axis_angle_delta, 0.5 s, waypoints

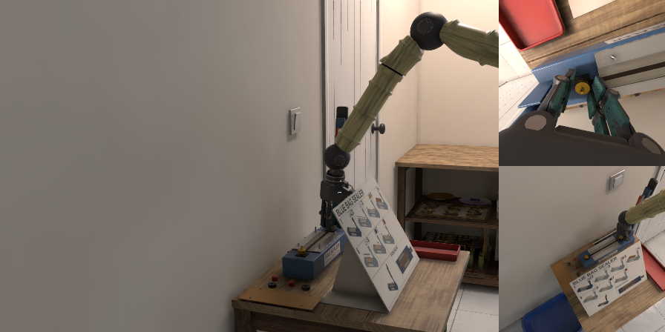R 623 -778 96, 3 -13 -99, 97 23 0, 32. Base. Camera 1432 1054 691, -27 -94 -19, -96 28 -3

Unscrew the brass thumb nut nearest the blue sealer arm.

position: 0.2 -0.1 0.1; rotation: 0.00 0.01 -1.00 54.1; gripper: 3.2
base: 0.0 0.0 0.0
